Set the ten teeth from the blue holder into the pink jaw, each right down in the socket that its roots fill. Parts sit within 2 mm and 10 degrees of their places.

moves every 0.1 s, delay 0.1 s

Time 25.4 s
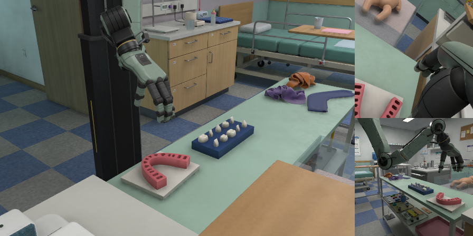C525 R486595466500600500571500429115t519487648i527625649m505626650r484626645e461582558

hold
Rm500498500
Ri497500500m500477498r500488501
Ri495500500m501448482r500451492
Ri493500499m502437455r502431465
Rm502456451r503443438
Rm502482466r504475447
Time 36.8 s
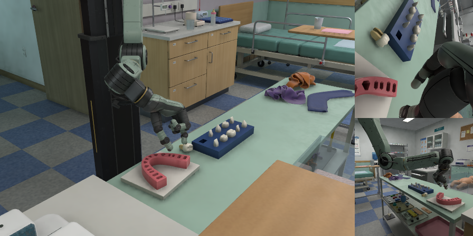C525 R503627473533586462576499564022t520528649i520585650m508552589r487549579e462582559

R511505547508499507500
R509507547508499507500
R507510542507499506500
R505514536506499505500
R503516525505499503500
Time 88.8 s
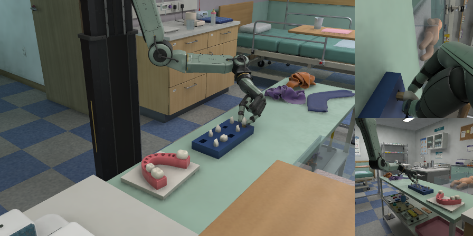C525 R570638542454566441577496436005t519538649i522572651m508554578r487550570e486586596

R500482500
R500483500
R500487500
R500492500
R500496499
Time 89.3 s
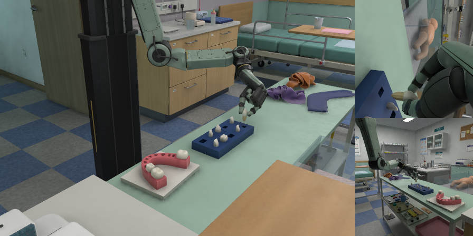C525 R570630542454566441577496436005t519538649i522572651m509553579r487550571e485586596

hold
hold
hold
R498492496501498499500
R496485489502496498500
R491486478504493496500
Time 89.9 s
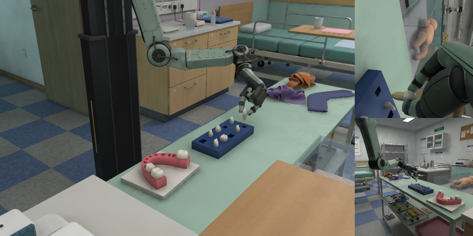C525 R570629542454566441577496437005t519538649i522572651m509553579r487550571e484587595

R486489469505490493500
R483491463504489491500
R482494461503488491500
R481496463502488492500
R480498466501488493500
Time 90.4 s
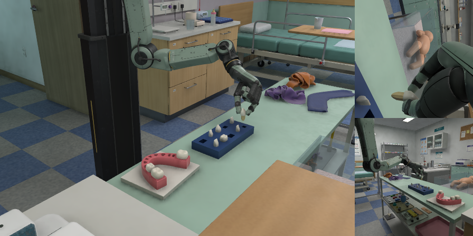C525 R563623524475576440587491452005t519538649i522572651m509553579r487550571e468589594

R480499467501489494500
R480499468500490495500
R479499470499491497500
R478499471499492498500
R477499471498492498500
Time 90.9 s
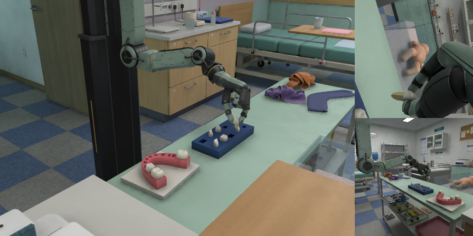C525 R553622506495579439594483470005t519538649i522572651m509553579r487550571e458589599

R476499471498492499500
R474500471498492500500
R471500472497492501500
R469499473497492502500
R465498472497492503500
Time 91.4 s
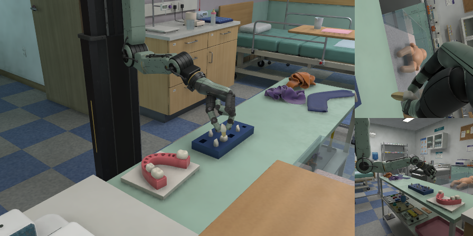C525 R539621490506577436597480486005t519538649i522572651m509553579r487550571e459589600

R460499471497491505500
R456500472497490505500
R453499475496490505500
R451499478496490505500
R450499481497490505500
